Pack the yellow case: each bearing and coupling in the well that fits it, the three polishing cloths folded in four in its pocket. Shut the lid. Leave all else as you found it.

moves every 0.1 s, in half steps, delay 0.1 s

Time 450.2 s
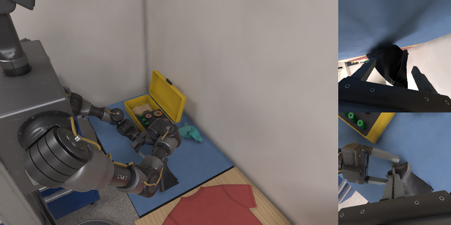C541 R493739455497595531599508486002e483684372 L492751457577534446564456563090e387693484

L508504492
L505500497
hold
hold
hold
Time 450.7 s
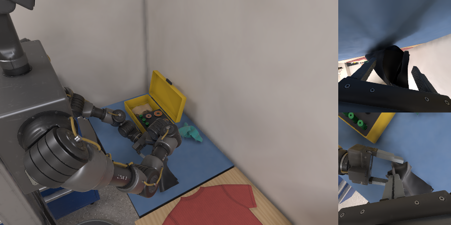C541 R493739455497595531599508486002e483684372 L493752456577534446564456563090e388693483

L500500500500500500489
hold
hold
hold
L500500500500500500488
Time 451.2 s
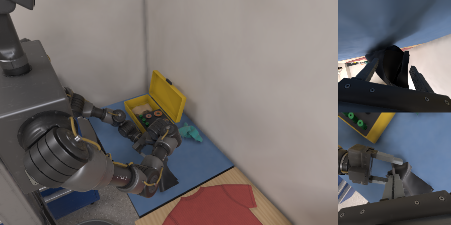C541 R493739455497595531599508486002e483684372 L493752456577534446564456563079e388693483

hold
hold
hold
L500500500500500500489
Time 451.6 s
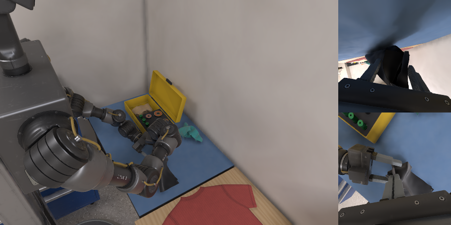C541 R493739455497595531599508486002e483684372 L493752456577534446564456563067e388693483

hold
hold
hold
L500498500500500500490
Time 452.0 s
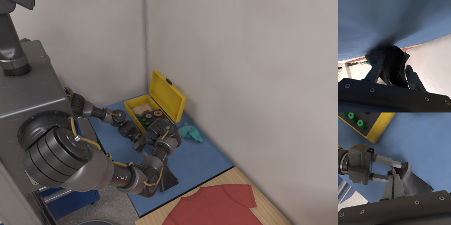C541 R493739455497595531599508486002e483684372 L493752456577534446564456563056e388693483

hold
L498500499500500500497
hold
L500500500500500500490
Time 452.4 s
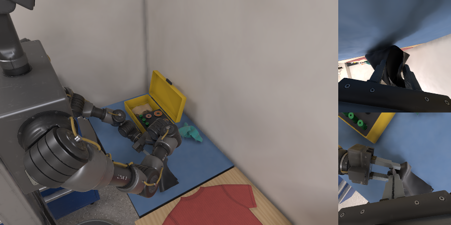C541 R493739455497595531599508486002e483684372 L493752456577534446564456563043e388693483

hold
hold
hold
R500500500 L500500500500500500490
hold
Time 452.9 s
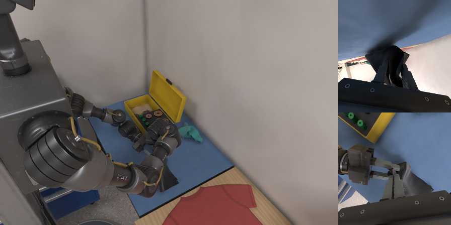C541 R493739455497595531599508486002e483684372 L493752456577534446564456563026e388693483

hold
L500500500500500500497
hold
hold
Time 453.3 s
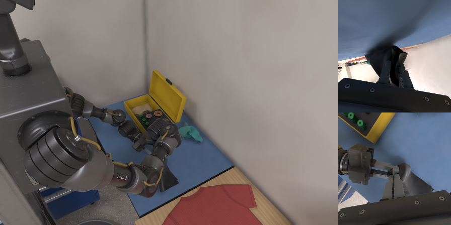C541 R493739455497595531599508486002e483684372 L493752456577534446564456563020e388693483

L501500498500500500490
hold
hold
hold
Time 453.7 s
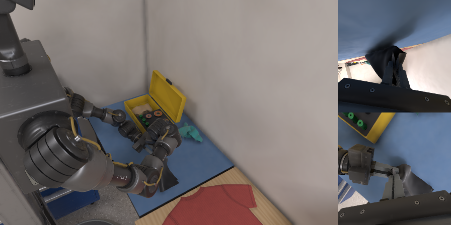C541 R493739455497595531599508486002e483684372 L493752456577534446564456563010e388693483

L498500499500500500495
L498498499500500500495
hold
L500500500
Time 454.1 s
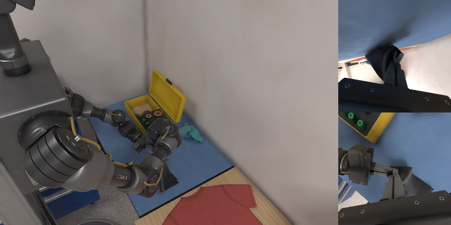C541 R493739455497595531599508486002e483684372 L493752456577534446564456563002e388693483

hold
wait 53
R500498500500500500510
R500498500500500500522
R500496500
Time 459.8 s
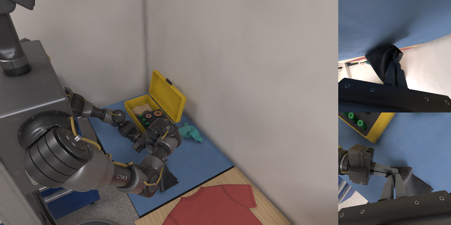C541 R493738455497595531599508486014e483684372 L493752456577534446564456563002e388693483

R501494498500500500512
R502488494
R500480492
R503470488504498499500e515494498
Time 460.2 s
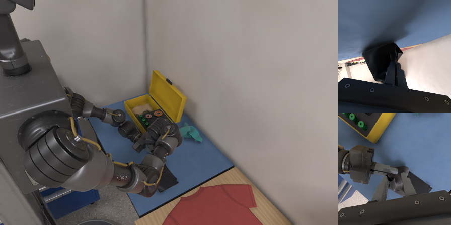C541 R493736454497595531599508486033e482684373 L493752456577534446564456563002e388693483

R508462486507494498500e564476478
R513460475509492498500e586468457
R521460460515488498500e581476433
R526462449521484498500e567488407
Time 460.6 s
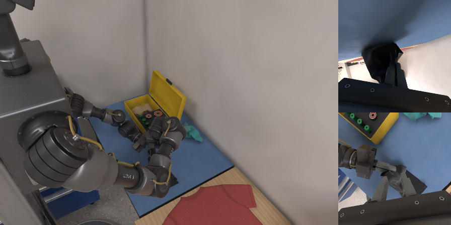C541 R496728450497592538599507492033e496680365 L493752456577534446564456563002e388693483

R533472441525484499500e559492384
R536482437527484499500e550490371 L500498500
R538488436530484498500e535492365
R537486440530484498500
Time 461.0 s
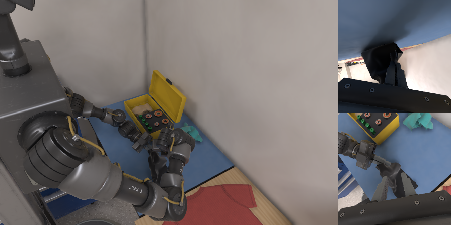C541 R503724438494584554600505504033e506678341 L493752456577534446564456563002e388693483

R537486440530484498500
R535488441527486499500
R531490448523488498500
R526490457521490498500
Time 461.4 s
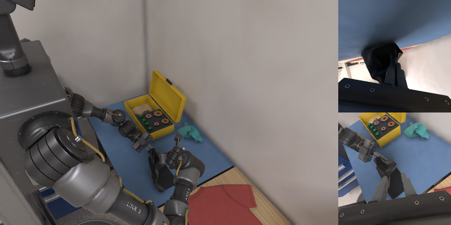C541 R509721428489574566599503513033e506678324 L493752456577534446564456563002e388693483

R520492466517492498500
R515494477513494499500
R508498488
hold
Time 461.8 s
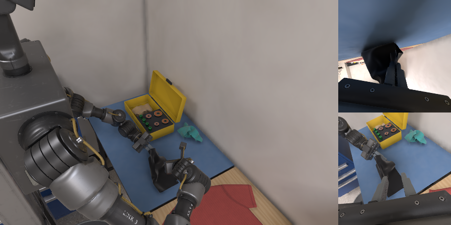C541 R513720421486567573598500519033e504677313 L493752456577534446564456563002e388693483

hold
L501486502507500496500
L503472505514500494500
L505460505520502489500
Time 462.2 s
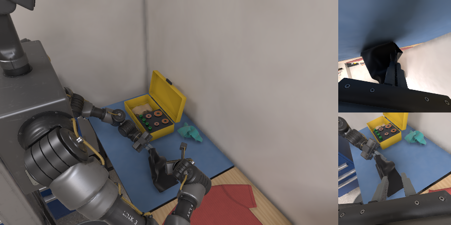C541 R513720421486567573598500519033e504677312 L494750456578535447563453562002e387693484

L505456505522502487500
L504452507524502488500
L504452507526502489500
L504454507526500489500
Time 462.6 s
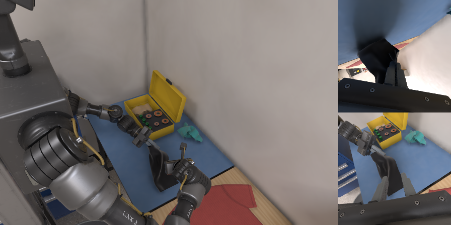C541 R513720421486567573598500519033e504677312 L495740458580537453559437550002e380693486

L504456509525498490500
L504460509525496492500
L501464511524494494500e481494509
L501466513526492497500e483494510
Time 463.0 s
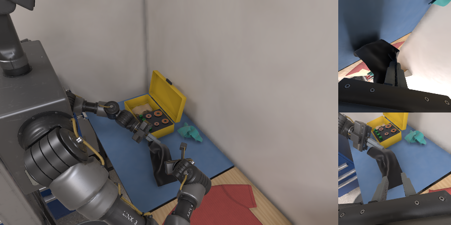C541 R513720421486567573598500519033e504677312 L495733460583540461555427540002e377692487

L501464513526492497500e484496506
L501464513526494497500e487500501
L500462515526494497500
L500464515526492497500
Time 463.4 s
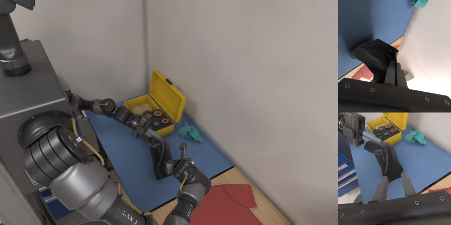C541 R513720421486567573598500519033e504677312 L495725462585545472552419529002e374691488

L500464515528492495500
L498464514528492497500
L498464516526492497500
L496462522525490501500
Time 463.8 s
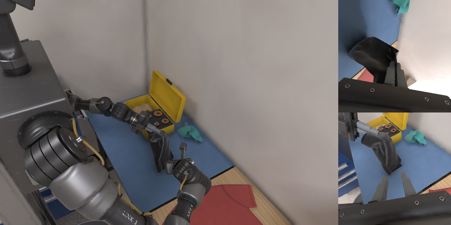C541 R513720421486567573598500519033e504677312 L495717466587547488548414514002e371692487

L495460526526490503500
L494458529526488505500
L493460531523488506500
L493460533523488506500
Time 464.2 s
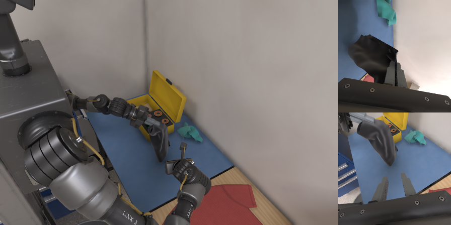C541 R513720421486567573598500519033e504677312 L494710471586550501550414504002e371692487

L493458533525488507500e511502497
L493458533525486507500e513506491
L492458535525486507500e515510481
L490462535525488507500
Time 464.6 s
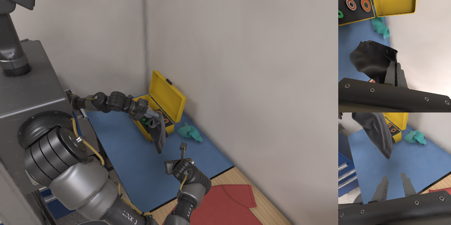C541 R513720421486567573598500519033e504677312 L492701479583553519555417492002e374693486

L487466538523488506500
L482470551514486508500
L476474564508484510500
L472476577503484511500
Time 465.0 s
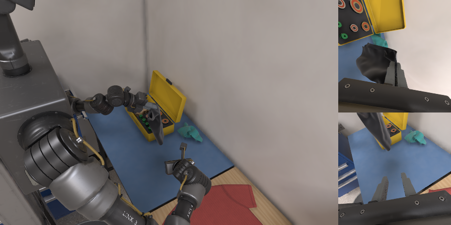C541 R513720421486567573598500519033e504677312 L489695486578554531560421488002e377694482

L469480581499484510500e495508482
L469482581497484510500e509532413
L467486576497484512500e541542368
L467488576499484512500e563526385
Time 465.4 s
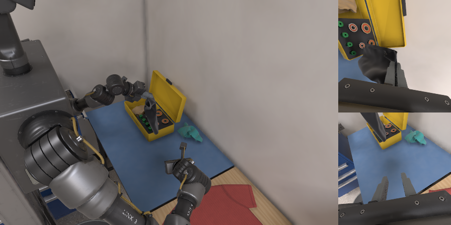C541 R513720421486567573598500519033e504677312 L482690504569561540568426497002e381699468

L466488580499484512500e563508437
L461490589497484512500e565496466
L459494588491484510500e572492472
L463496581490486508500
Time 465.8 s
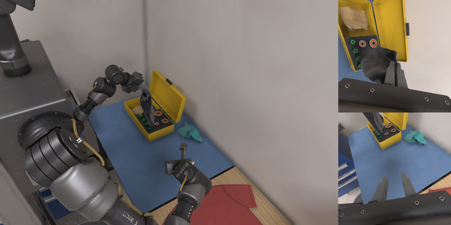C541 R513720421486567573598500519033e504677312 L476688518561566544572431504002e392700457

L464498579488486507500
L465502575486486505500
L464502577486486505500
L464504579486486506500
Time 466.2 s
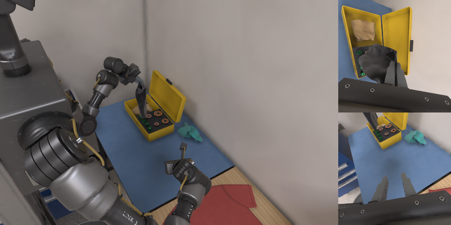C541 R513720421486567573598500519033e504677312 L468689533554573543574435517002e407696455

L464502579488486507500
L467502568488488505500
L471500559491490504500
L478500544491492504500
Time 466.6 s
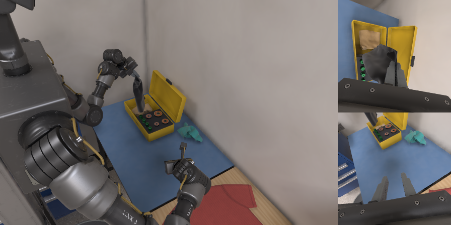C541 R513720421486567573598500519033e504677312 L461689548548578540574440530002e412692466

L482500536495492503500
L490502520498496501500
L495500509
hold
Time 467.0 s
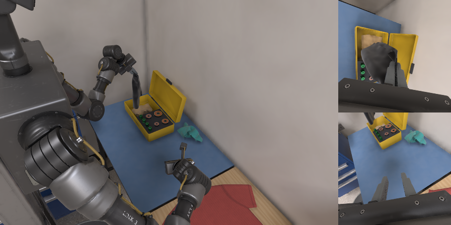C541 R513720421486567573598500519033e504677312 L458690554545581539574442534002e413690473

hold
hold
hold
R500500500
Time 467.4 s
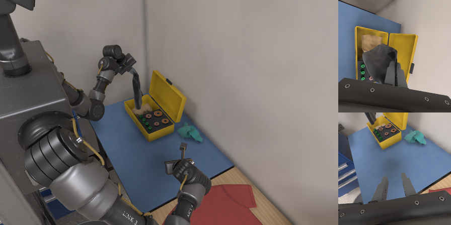C541 R513720421486567573598500519033e504677312 L458690554545580539574442534002e413690473

hold
hold
hold
hold
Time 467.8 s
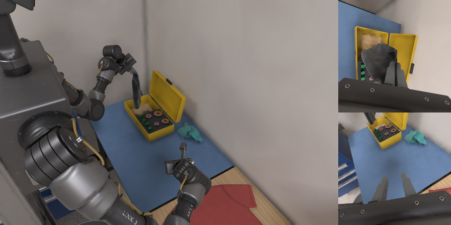C541 R513720421486567573598500519033e504677312 L458690554545580539574442534002e413690473

hold
hold
hold
hold
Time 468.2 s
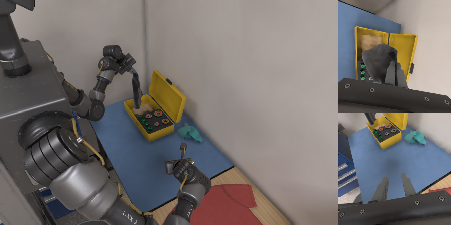C541 R513720421486567573598500519033e504677312 L458690554545580539574442534002e413690473

hold
L496502501498494501500
L493502502496488501500
L490504506496484501500
L488504505496482499500
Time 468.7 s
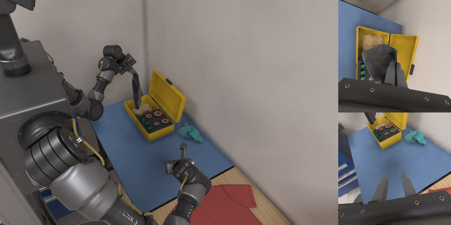C541 R513720421486567573598500519033e504677312 L457690555542581540572443539002e409691475

L488504505496482499500
L491504504496482501500
L491504504494482500500
L489506503494482500500
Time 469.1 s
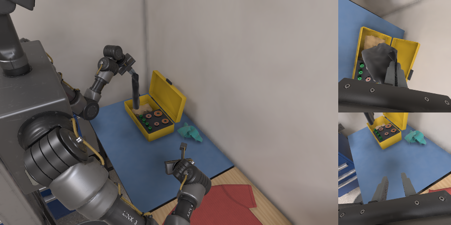C541 R513720421486567573598500519033e504677312 L455691555537583543567445550002e403692479

L489506503494482498500
L491506504496482499500
L491508504496482501500
L489510501496482501500
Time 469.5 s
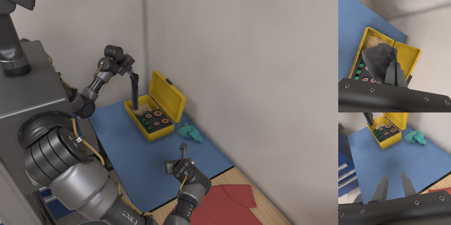C541 R513720421486567573598500519033e504677312 L453692556532584544560446559002e399692481

L490514499494482498500
L490518499494482498500
L490520497496482501500
L490518497496482501500
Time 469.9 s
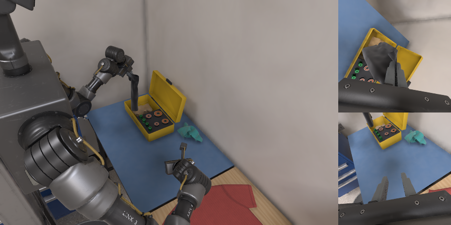C541 R513720421486567573598500519033e504677312 L451695556526586544551449569002e392691485

L493516496496484499500
L494514498496486499500
L497512497496490499500
L496508499498492499500
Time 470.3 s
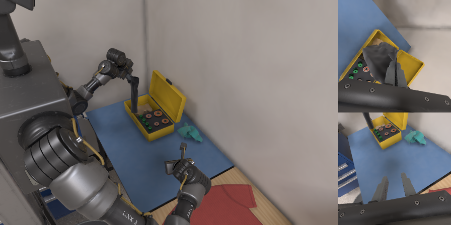C541 R513720421486567573598500519033e504677312 L450699556521587545543451576002e389691487

L499506498
L498502499500498500500
hold
hold
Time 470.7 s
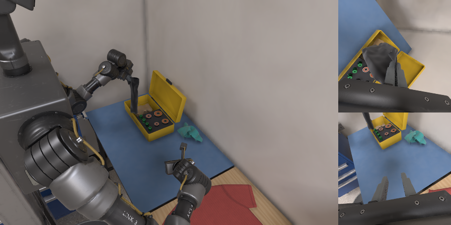C541 R513720421486567573598500519033e504677312 L449700555520587545540451577002e388691487

hold
hold
hold
hold
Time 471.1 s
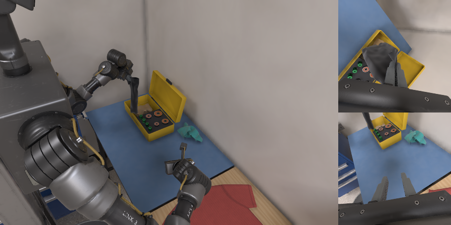C541 R513720421486567573598500519033e504677312 L449700556520587545540451577002e388691487

L509498505
L518500509
L523504513
L521510514
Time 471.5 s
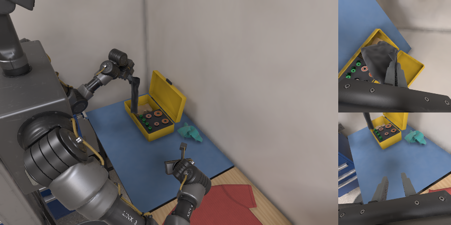C541 R513720421486567573598500519033e504677312 L452700557520587545540451577002e389690488

L514516508500502500500
L504520501
L498518499500502500500
L498514499
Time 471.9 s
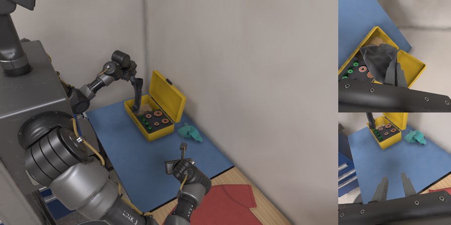C541 R513720421486567573598500519033e504677312 L454703558520587545541451577002e392690488

L500508500
hold
hold
hold
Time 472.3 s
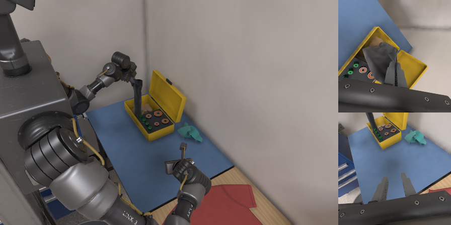C541 R513720421486567573598500519033e504677312 L454705558520587544541451577002e392691487

hold
hold
hold
hold
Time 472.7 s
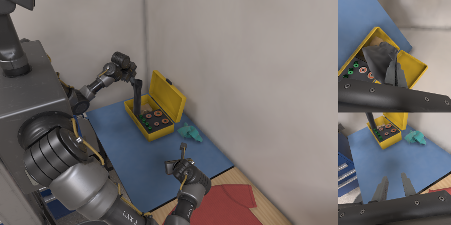C541 R513720421486567573598500519033e504677312 L454705558520587544541451577002e392691487

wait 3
L498504499498494499500
L496508499498488499500
L494510498499482498500
L493512496497480497500
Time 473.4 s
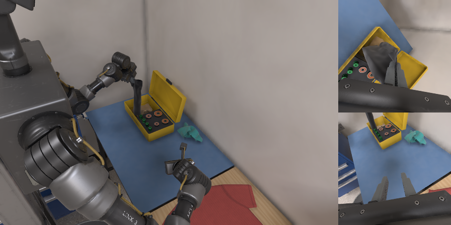C541 R513720421486567573598500519033e504677312 L454706558518588545537452579002e390690489

L493514496497480497500
L496518499497484497500
L503528503498496499500
L513536506498508499500
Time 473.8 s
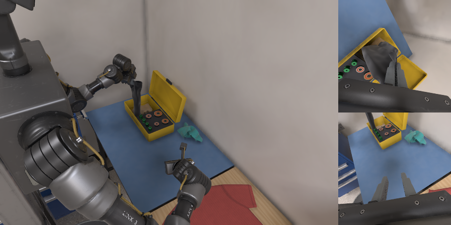C541 R513720421486567573598500519033e504677312 L452709558514588545526453584002e389690489

L520538512499516502500
L525534515499520502500
L524530517499522502500
L525530515498524501500
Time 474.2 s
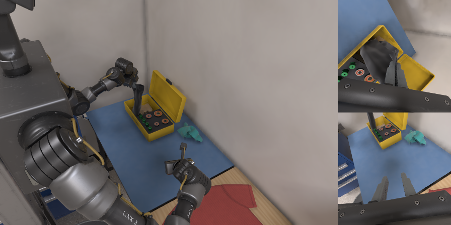C541 R513720421486567573598500519033e504677312 L456716560518589543534454582002e394691486

L525530515498522501500
L527530516499522502500
L527532516499522502500
L525532515499522504500
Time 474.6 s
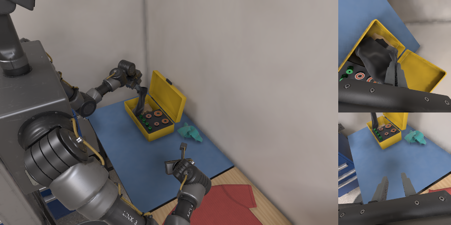C541 R513720421486567573598500519033e504677312 L461722563523590538548456576002e402690483

L525532515499522504500
L523534515499522502500
L523536513499522502500e514484518
L523534513499520502500
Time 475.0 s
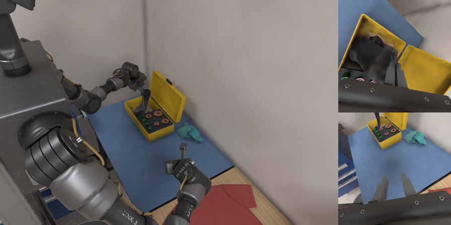C541 R513720421486567573598500519033e504677312 L466729567527590533560457568002e407687485

L521528514501518502500
L517526513499516502500
L512520510499514502500
L509514507499510502500
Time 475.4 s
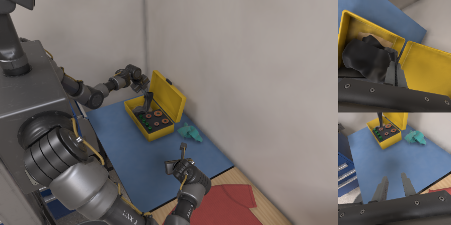C541 R513720421486567573598500519033e504677312 L471736570529591529570459558002e410683491

L506508502
L502502501500502500500
hold
hold
